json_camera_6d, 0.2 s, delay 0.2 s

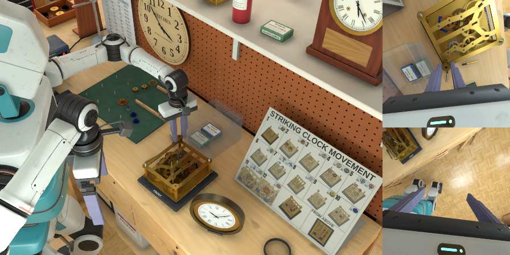R -212 155 969, 1 71 70, 10 70 -71, 128. L -44 32 1525, 1 71 70, -87 35 -34, 26. Base. Camera 1199, -1 -71 -70
{"right": {"position": [-0.212, 0.155, 0.969], "rotation": [0.995, -0.078, 0.060, 0.098, 0.698, -0.709], "gripper": 0.128}, "left": {"position": [-0.044, 0.032, 1.525], "rotation": [0.492, 0.609, -0.622, -0.870, 0.353, -0.343], "gripper": 0.026}, "base": [0.000, 0.000, 0.000]}

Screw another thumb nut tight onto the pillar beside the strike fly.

{"right": {"position": [-0.211, 0.155, 0.969], "rotation": [0.995, -0.078, 0.060, 0.098, 0.698, -0.709], "gripper": 0.128}, "left": {"position": [-0.044, 0.032, 1.525], "rotation": [0.532, 0.592, -0.605, -0.846, 0.382, -0.371], "gripper": 0.014}, "base": [0.000, 0.000, 0.000]}
